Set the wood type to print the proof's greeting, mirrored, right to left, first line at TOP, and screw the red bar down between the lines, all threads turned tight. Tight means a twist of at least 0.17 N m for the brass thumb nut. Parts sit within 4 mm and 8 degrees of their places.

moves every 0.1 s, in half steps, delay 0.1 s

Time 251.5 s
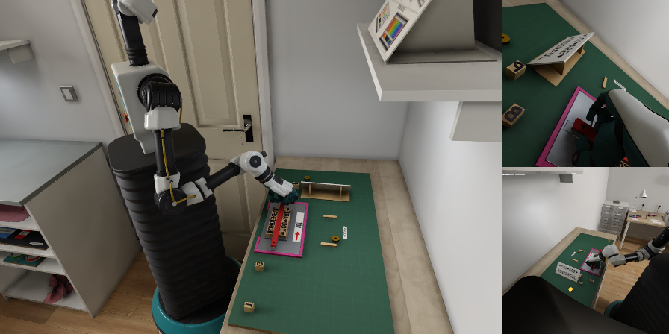C532 R512687483500600500597500476016t517525607i517569608m506544571r490541561l478541555e415653459

Rr500500502l500500502
R500492502r499500502
R500484502
R500472502r500500502l500499501
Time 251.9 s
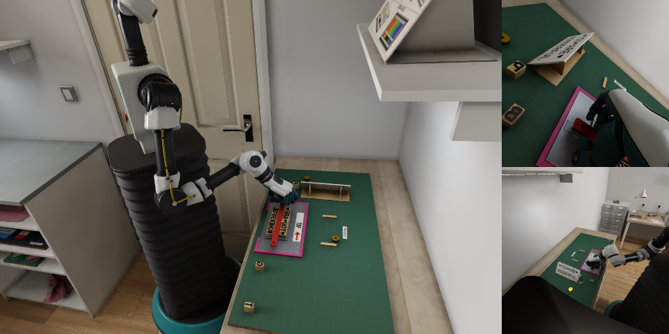C532 R512687483500600500597500476016t517525606i517569608m506544574r490541564l478541557e415653458

R500464504
R500458502r500499501
R500460502498498498500r500499501l501500501
R500464502l501500501
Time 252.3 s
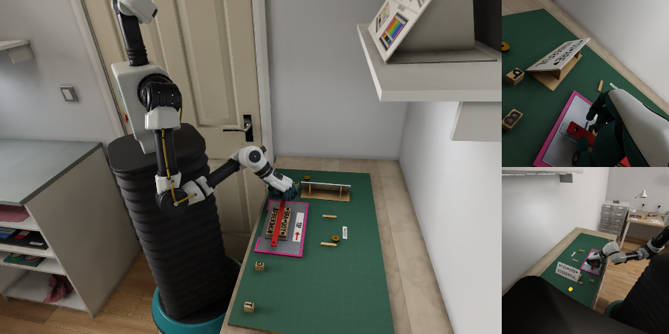C532 R512681483500600500597500476016t517525606i517569608m506544574r490541566l478540559e416652457

R500472504
R500480504l500499500
R500490502
hold
